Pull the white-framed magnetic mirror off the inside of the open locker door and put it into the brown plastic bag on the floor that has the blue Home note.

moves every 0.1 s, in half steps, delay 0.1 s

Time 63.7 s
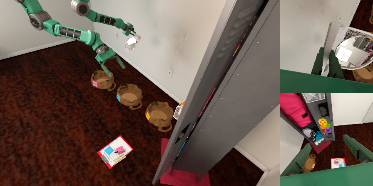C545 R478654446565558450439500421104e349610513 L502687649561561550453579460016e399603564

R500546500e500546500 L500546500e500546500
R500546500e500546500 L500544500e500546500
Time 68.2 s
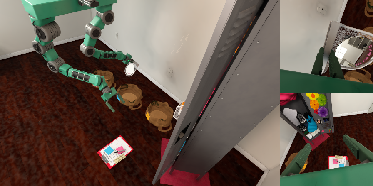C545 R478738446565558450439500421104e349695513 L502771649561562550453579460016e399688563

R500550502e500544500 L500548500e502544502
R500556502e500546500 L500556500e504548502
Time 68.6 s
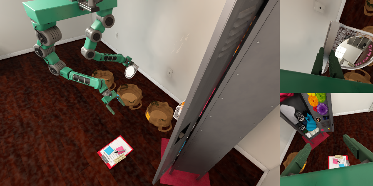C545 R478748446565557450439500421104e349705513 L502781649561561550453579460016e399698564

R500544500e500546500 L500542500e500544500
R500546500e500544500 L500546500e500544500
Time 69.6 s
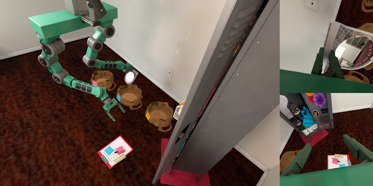C545 R478769446565557450439500421104e349725513 L502802649561562550453579460016e399718564

R500544500e500544500 L500544500e500544500
R500544500e500544500 L500542500e500544500
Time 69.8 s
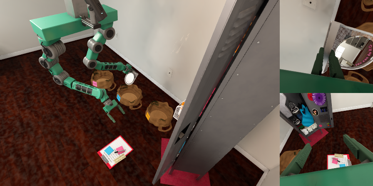C545 R478773446565557450439500421104e349729513 L502806649561562550453579460016e399722564

R500544500e500544500 L500542500e500544500
R500544500e500544500 L500542500e500544500
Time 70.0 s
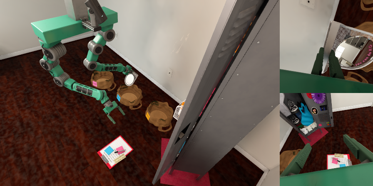C545 R478777446565557450439500421104e349734513 L502810649561561550453579460016e399726564

R500542500e500544500 L500542500e500544500
R500540500e500544500 L500538500e498542498
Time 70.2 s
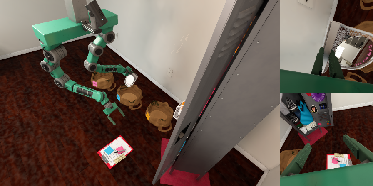C545 R478781446565557450439500421104e349738513 L502814649561562550453579460016e399730564

R500530500e500540500 L500528500e496538496
R500516500e500526500 L500516500e498526498
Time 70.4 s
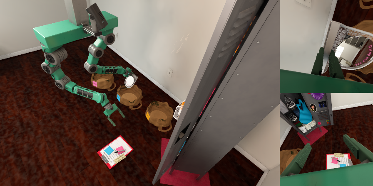C545 R478786446565557450439500421104e349742513 L502818649561562550453579460016e399735563

L500508500
hold
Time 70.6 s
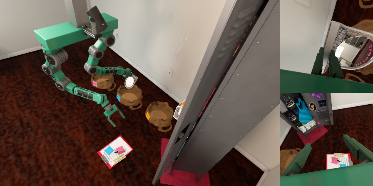C545 R478788446565557450439500421104e349745513 L502820649561562550453579460016e399738563

hold
hold
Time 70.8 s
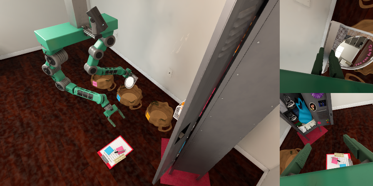C545 R478787446565557450439500421104e349745513 L502821649561562550453579460016e399738563

hold
L500524500498500502500
L500550500498500504500
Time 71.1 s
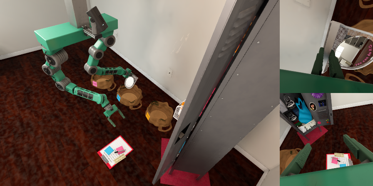C545 R478787446565557450439500421104e349745513 L502821649561562550453579460016e399738563

L498574500496500506500
L498584498496500506500
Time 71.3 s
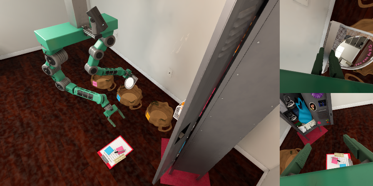C545 R478787446565557450439500421104e349745513 L502825649560563550452578459016e400739564

L496602498494500508500
L496614496493500510500
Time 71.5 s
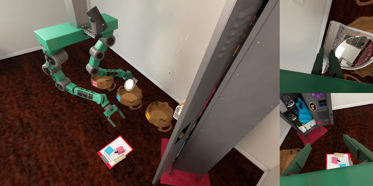C545 R478787446565557450439500421104e349745513 L502833649559564549451577458016e403742566

L498620498493500510500
L498622498491502512500
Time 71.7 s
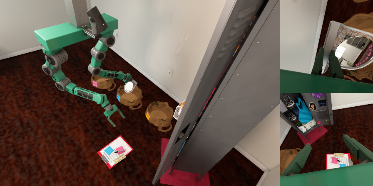C545 R478787446565557450439500421104e349745513 L501844648557567548449574457016e407745570

L496624498489502511500
L496624496489500513500
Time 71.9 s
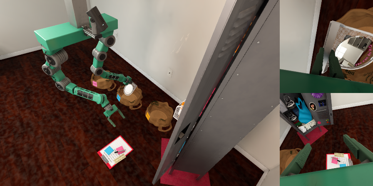C545 R478787446565557450439500421104e349745513 L501856648555570546446572455016e412749574

L494618496489500513500
L496610496487500515500
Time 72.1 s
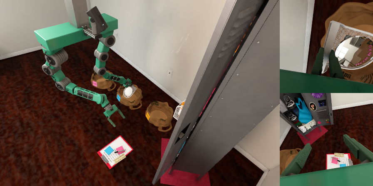C545 R478787446565557450439500421104e349745513 L501869648552573543444568453016e418753579

L496598498487500515500
L496584498489500513500
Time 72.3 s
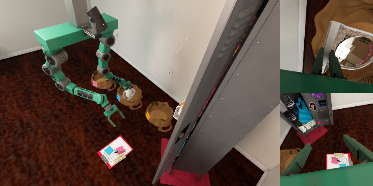C545 R478787446565557450439500421104e349745513 L501880647549577541441564451016e426755585

L496570498491500512500
L496556498494500508500
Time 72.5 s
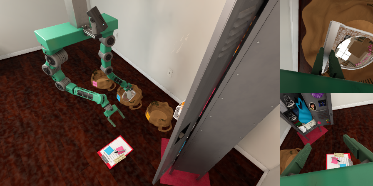C545 R478788446565557450439500421104e349745513 L500888647546581538438559448016e433757592

R500502500 L498542498496500506500
L498528498
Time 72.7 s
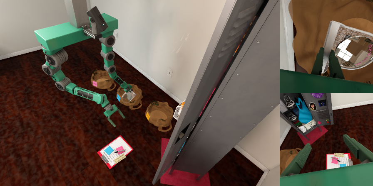C545 R478788446565557450439500421104e349745513 L500894647543583536437556447016e440757598

hold
L498506500
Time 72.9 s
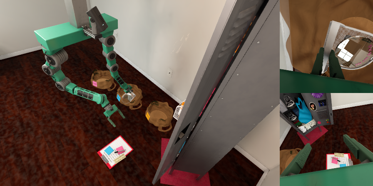C545 R478788446565557450439500421104e349745513 L500897647543583535436555447016e446756603

L496502498
hold
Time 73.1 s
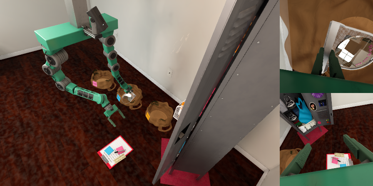C545 R478788446565557450439500421104e349745513 L500898647542584535436555447016e448756604

hold
hold
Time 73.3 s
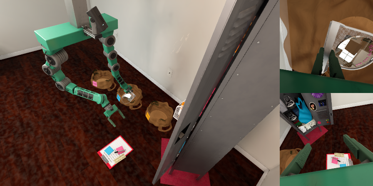C545 R478788446565557450439500421104e349745513 L500898647542584535435555447016e448756604

L500500500500500500520
hold
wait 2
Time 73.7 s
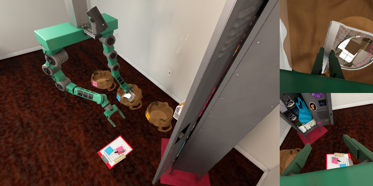C545 R478788446565557450439500421104e349745513 L500898647542584535435554446016e448756604

hold
hold
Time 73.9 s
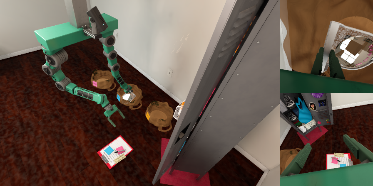C545 R478788446565557450439500421104e349745513 L500898647542584535435554446020e448756604

hold
hold
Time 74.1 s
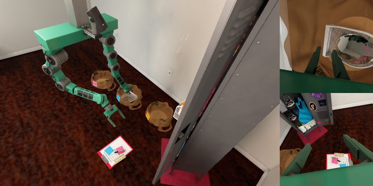C545 R478788446565557450439500421104e349745513 L500898647542584535435554446036e448756604

hold
hold
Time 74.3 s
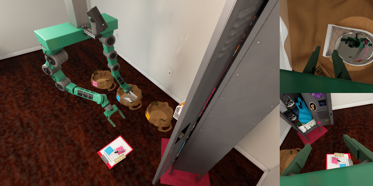C545 R478788446565557450439500421104e349745513 L500898647542584535435555447036e448756604

hold
L496480496502500498540
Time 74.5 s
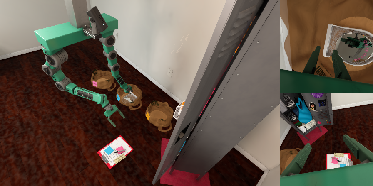C545 R478788446565557450439500421104e349745513 L500898647542584535435555447036e448756604

L490458491502500496540
L479434483504500494540
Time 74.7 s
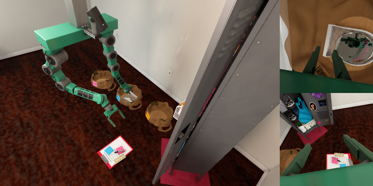C545 R478788446565557450439500421104e349745513 L500897647542583535436555447036e446757602

L475420481506500492540
L481402485509500488540
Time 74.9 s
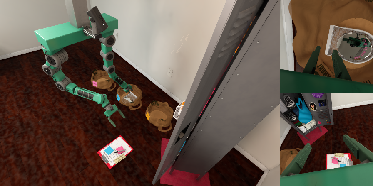C545 R478788446565557450439500421104e349745513 L498891646544583536436556447036e434757592

L488386491511500487540
L490380491513498485540
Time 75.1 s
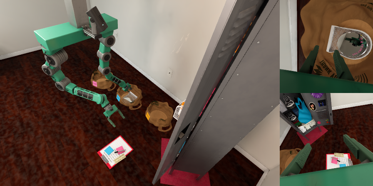C545 R478788446565557450439499421104e349745513 L496882644546580538438560449049e424755584

L490378491513498485540
L492380494513500483537
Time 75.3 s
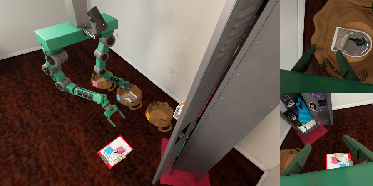C545 R478788446565557450439500421104e349745513 L495870643549577541441564451067e415751577

L496384498513500483500
L500394500513500485500
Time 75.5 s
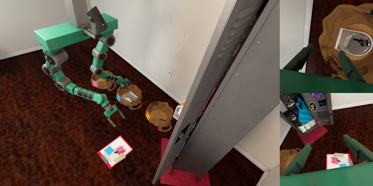C545 R478788446565557450439499421104e349745513 L494859642553572544445569453085e408747571

L502406502511500487500
L502426500511500489500
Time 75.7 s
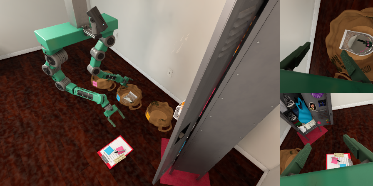C545 R478788446565557450439500421104e349745513 L494848642557568547448574456103e403743567

L500442500509500490500
L500466500
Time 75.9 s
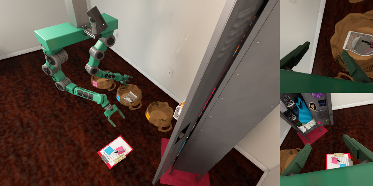C545 R478788446565557450439500421104e349745513 L494840642559564549451577459104e400740564

hold
L502498502
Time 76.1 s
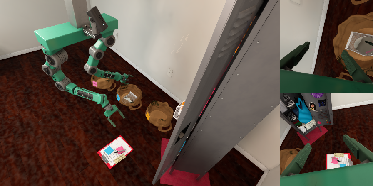C545 R478788446565557450439500421104e349745513 L494836642560562550452579460104e399738563

hold
hold
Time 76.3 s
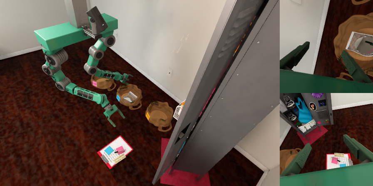C545 R478788446565557450439500421104e349745513 L494836642561562550453579460104e399738563

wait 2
L498502498
hold
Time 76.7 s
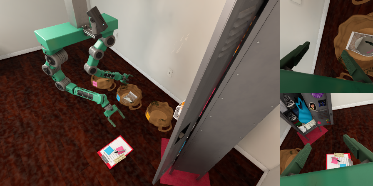C545 R478788446565557450439500421104e349745513 L494836642561562550453579460104e399738563

hold
hold
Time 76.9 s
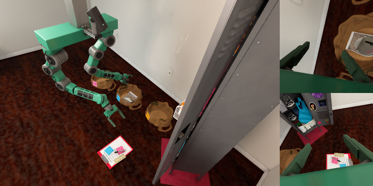C545 R478788446565557450439500421104e349745513 L494836642561562550453579460104e399738563

hold
hold
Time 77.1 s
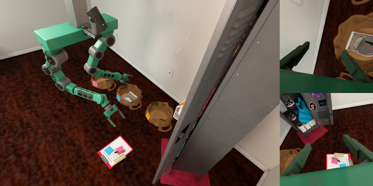C545 R478788446565557450439500421104e349745513 L494836642561562550453579460104e398738563

hold
hold
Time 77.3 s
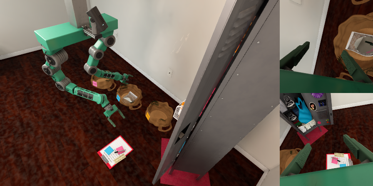C545 R478788446565557450439500421104e349745513 L494836642561562550453579460104e398738563

hold
hold
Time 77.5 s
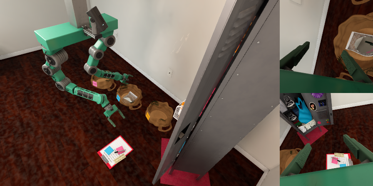C545 R478788446565557450439500421104e349745513 L494836642561562550453579460104e398738563

hold
hold
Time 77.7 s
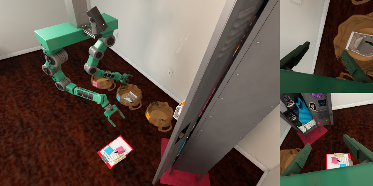C545 R478788446565557450439500421104e349745513 L494836642561562550453579460104e398738563

done
